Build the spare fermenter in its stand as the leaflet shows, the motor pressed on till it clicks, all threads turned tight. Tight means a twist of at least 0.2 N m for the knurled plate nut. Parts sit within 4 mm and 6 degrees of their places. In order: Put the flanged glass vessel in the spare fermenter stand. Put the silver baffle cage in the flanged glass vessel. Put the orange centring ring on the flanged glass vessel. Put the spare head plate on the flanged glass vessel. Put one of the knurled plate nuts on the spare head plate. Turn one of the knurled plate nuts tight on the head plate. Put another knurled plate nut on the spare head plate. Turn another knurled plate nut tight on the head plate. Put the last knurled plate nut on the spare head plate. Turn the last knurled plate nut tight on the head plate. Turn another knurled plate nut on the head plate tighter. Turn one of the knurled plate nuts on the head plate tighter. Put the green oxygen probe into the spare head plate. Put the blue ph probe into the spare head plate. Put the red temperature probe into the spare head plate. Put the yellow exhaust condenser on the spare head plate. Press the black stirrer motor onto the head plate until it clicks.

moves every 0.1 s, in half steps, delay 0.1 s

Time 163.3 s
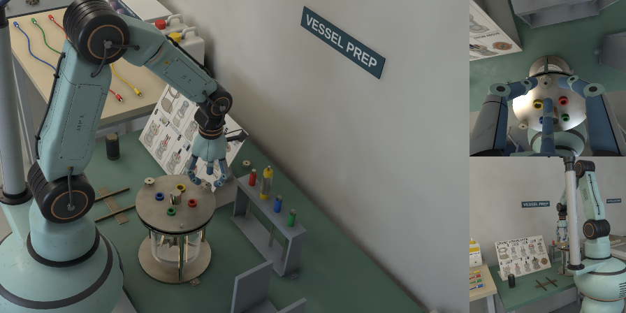C541 R498751518500600498488498401039t500473647i524513647m476514647e443631485

R521500469 B499517500
R519500471 B499517500
R516500472 B500516500
R518500472 B500516499
R520500473 B500517499
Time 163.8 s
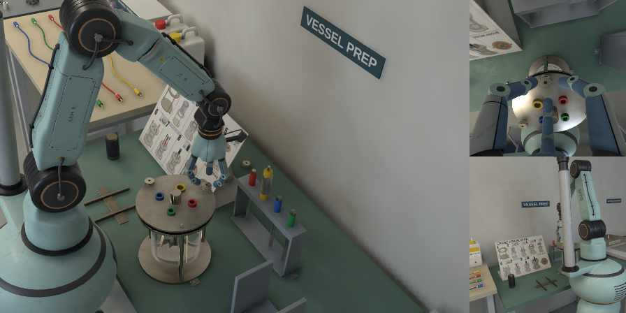C541 R498751517500600498488498401039t500473647i524513647m476514647e439631491

R517500474 B500516500
R515500476 B500516500
R518500472 B500516500
R517500474 B500515500
R515500476 B499514500
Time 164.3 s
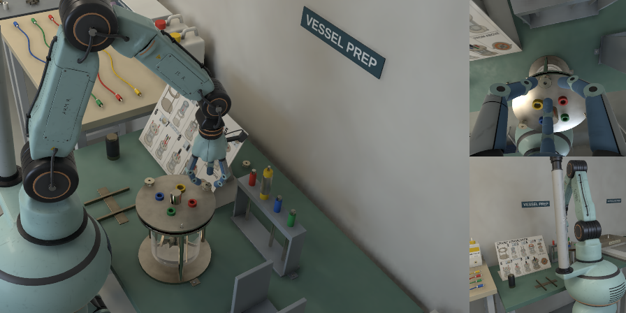C541 R498751518500600498488498401039t500473647i524513647m476514647e437631497

R515500476 B499514500
R515500476 B500514500
R516500478498500499500 B500514499
R515500480 B500513499
R514500479 B500513500
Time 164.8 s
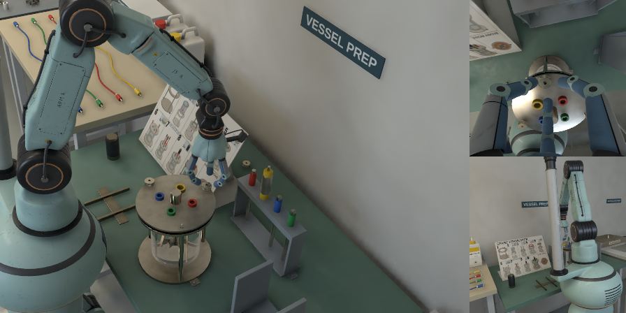C541 R498751518500600498488498401039t500473647i524513647m476514647e434632503

R512500477 B500512500
R514500479 B500512500
R513500481 B500511500
R512500483 B500511500
R510500482 B500510500
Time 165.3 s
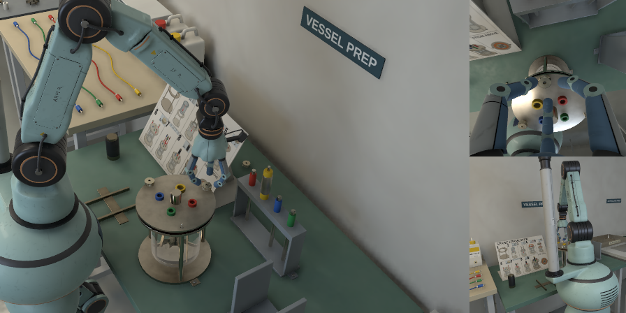C541 R498751518500600498488498401039t500473647i524513647m476514647e433633507

R510500484 B500510500
R510500484 B500509500
R509500486 B500508500
R509500486 B499508500
R509500486 B499508499
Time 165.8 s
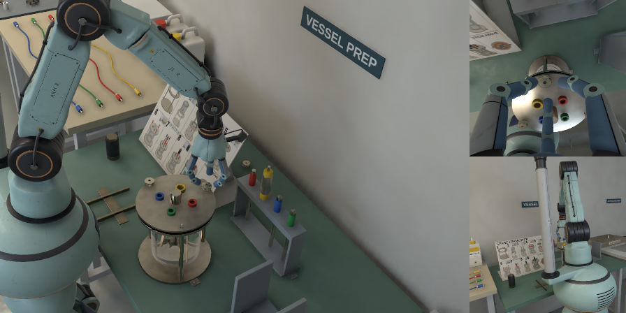C541 R498751518500600498488498401039t500473647i524513647m476514647e432633510

R506500489 B500507499
R505500491 B500506500
R507500492 B500505500
R505500491 B500505500
R505500493 B500504500
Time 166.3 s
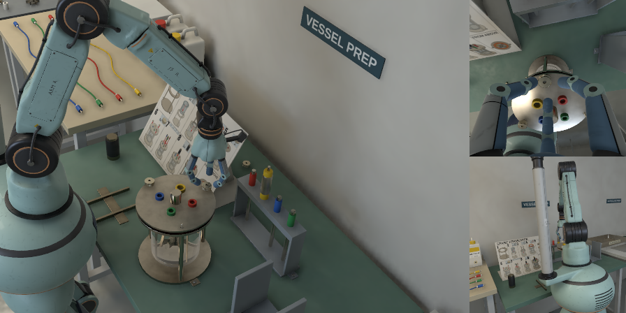C541 R498751518500600498488498401039t500473647i524513647m476514647e431634513

R504500495 B500503500
R504500495 B500503500
R504500495
R501500498 B500502500
R501500498
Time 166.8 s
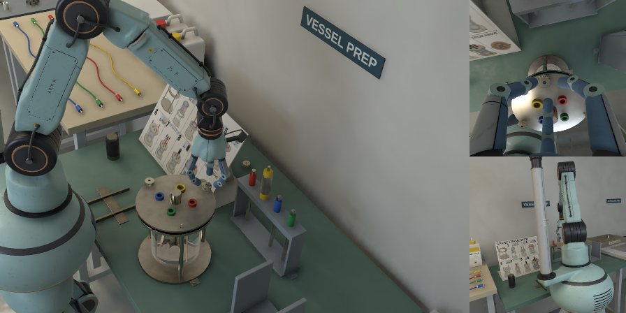C541 R498751518500600498488498401039t500473647i524513647m476514647e431634514

hold
hold
R501476503501496498500
R503452510500488494500
R510440537501476484500
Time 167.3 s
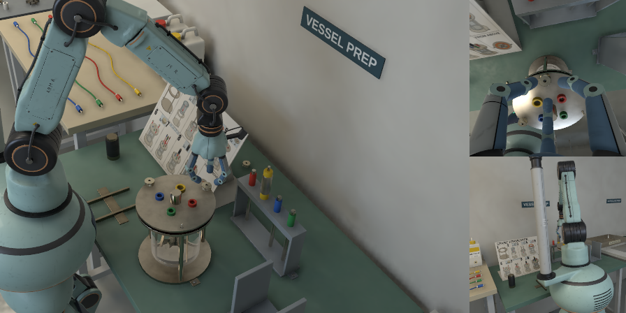C541 R498748518501600498490498400039t500473647i524513647m476514647e429633514

R519444566502466475500
R527460581504460470500
R530478589504454465500
R530492589504452465500
R530496589502450463500
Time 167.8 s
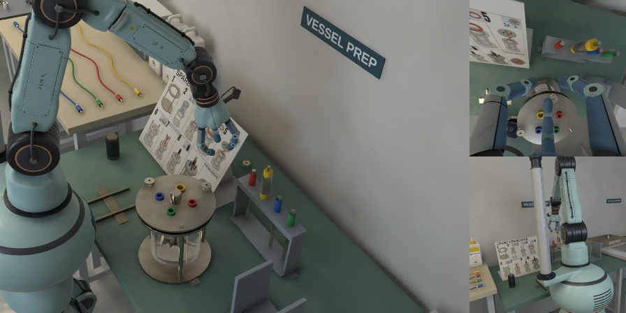C541 R505737538526596506526499403039t500473647i524513647m476514646e418630516

R532498592498446463500
R534496597495442466500
R537498602488438475500
R538498604481436481500
R540498605478436484500
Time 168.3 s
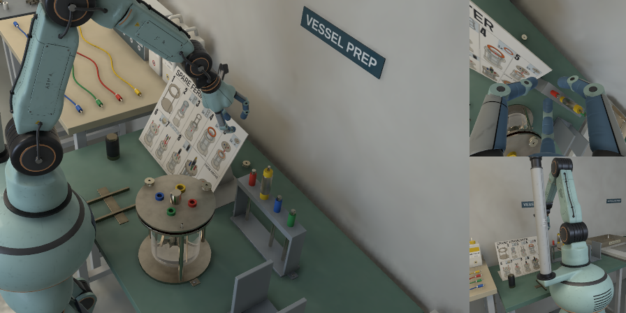C541 R515736565544587521570481432039t500473647i524513647m476514646e421631520

R538496602476436483500
R538498602477436481500
R537506602476438483500
R535530593474440491500
R533554581469440498500
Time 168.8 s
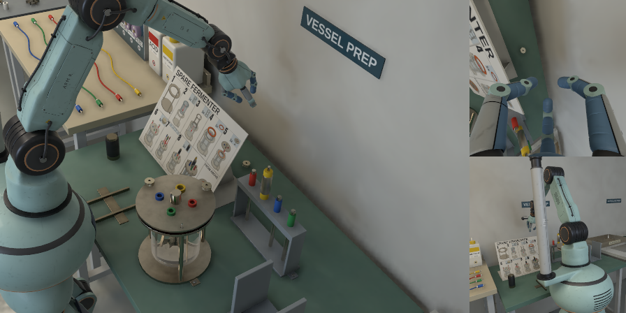C541 R525736593542587527591459490039t500473647i524513647m476514646e434639532

R526574560466444505500
R517584542466448513500
R512590527468452519500
R510590520469456521500
R507596515472458524500
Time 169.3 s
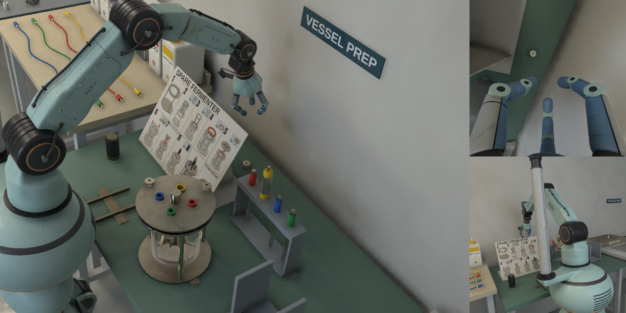C541 R530758606520597515585475546039t500473647i524513647m476514646e452658548

R506602513474460525500
R506606508480468521500
R504608506488476515500
R502604505495488507500
R501598503
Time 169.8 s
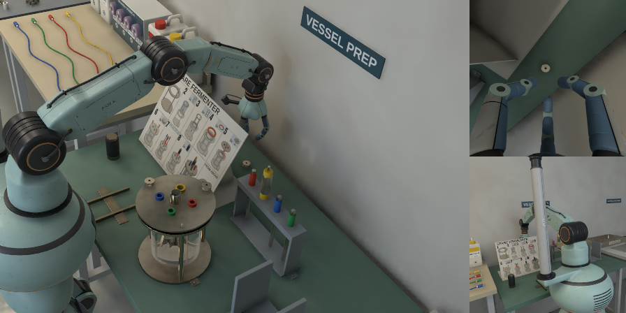C541 R531786608498600500569502572039t500473647i524513647m476514646e467689559

R502580501
R502558501
R500530500
hold
hold
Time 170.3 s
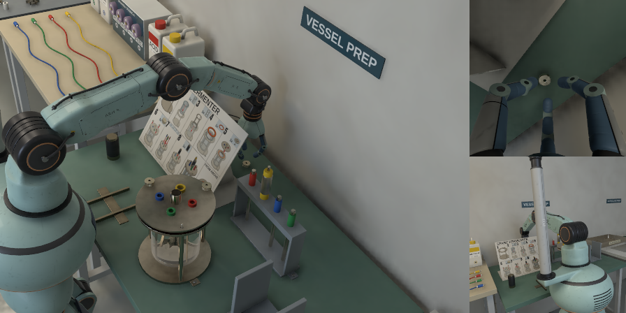C541 R531803608498600499569502572039t500473647i524513647m476514646e469702562

hold
hold
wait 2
R501514496
R503528492
R503536492
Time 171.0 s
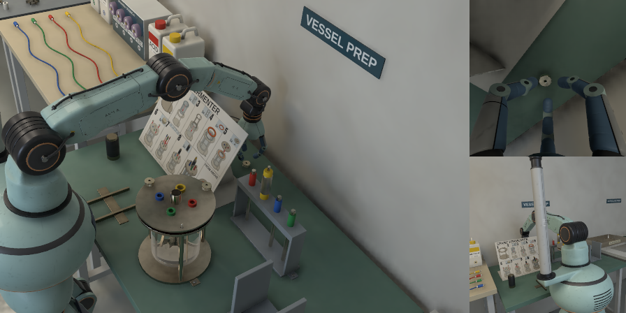C541 R531805608498600500569502572039t500473647i524513647m476514646e470703561

R503540492
R502536494
R501526498
R498516499
hold
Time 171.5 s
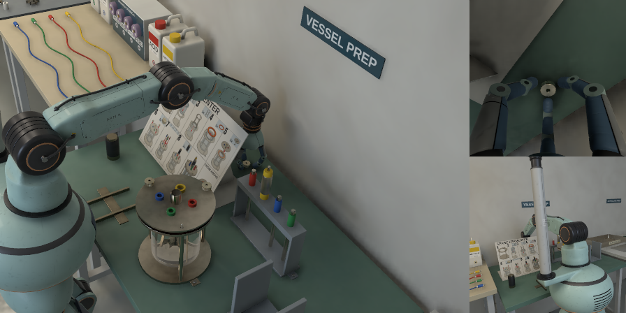C541 R531813606498600500569502572039t500473647i524513647m476514646e471709561

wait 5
Rt500506500i496498500m504497500
hold
Ri496498500
Rt500506500i496498500m504498500
Rt500505500i496498500m504498500
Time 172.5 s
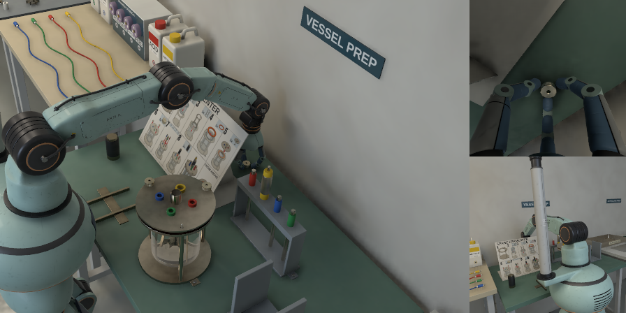C541 R531813606498600500569502572030t500478647i520512647m480512647e471709561

Rt500505500i496498500m504498500
Rt500506500i496497500m504498500
R502502501t500501500i500499500m502499500
Rt500505498i493496497m506496497
Rt500509495i487493493m512492493
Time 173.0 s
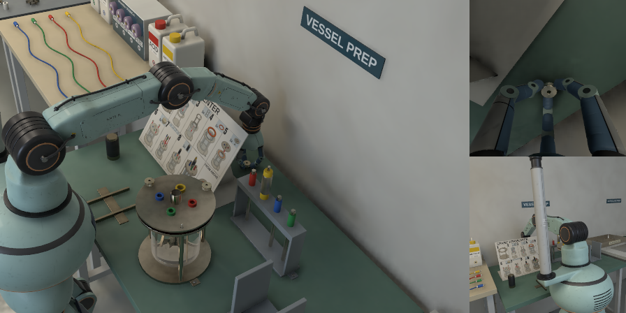C541 R531813606498600500569502572022t500484648i518510647m483510647e471709561

Rt500514493i482490490m516490490
Rt500513493
Ri484491491
Rm515491492
hold
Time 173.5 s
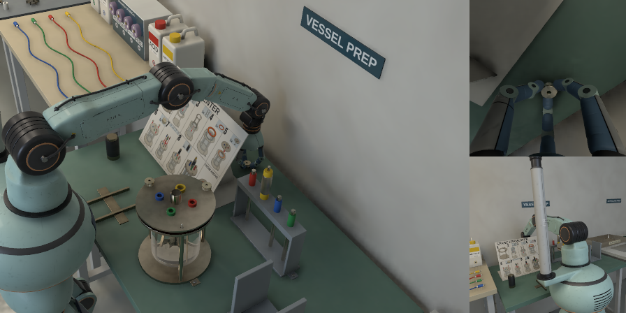C541 R531814606498600500569502572019t500485646i516510646m484509646e471709561

hold
R500478500
R500450500
R500424500
R500406500
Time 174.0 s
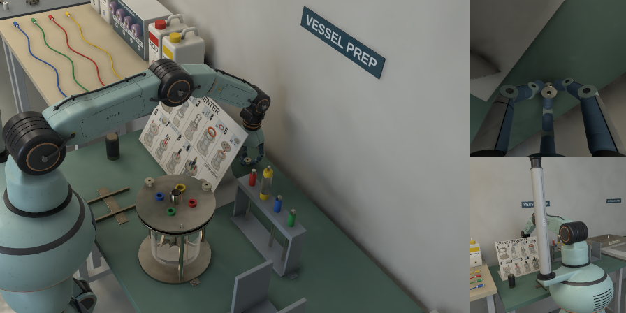C541 R531809606498600500569501572019t500485646i516510646m484509646e470705561

R498396499
R499394497
R499394497500498500500
R497392497501494498500
R498392495505490491500
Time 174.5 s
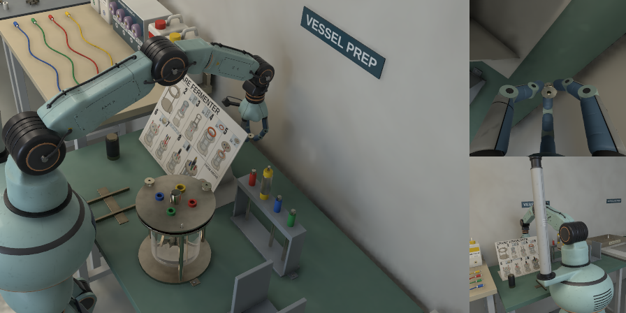C541 R531781606499600500569501573019t500485646i516510646m484509646e466687558

R498394495509486486500
R496392492510482482500
R494392492512480477500
R493392489514478473500
R493392485512476472500
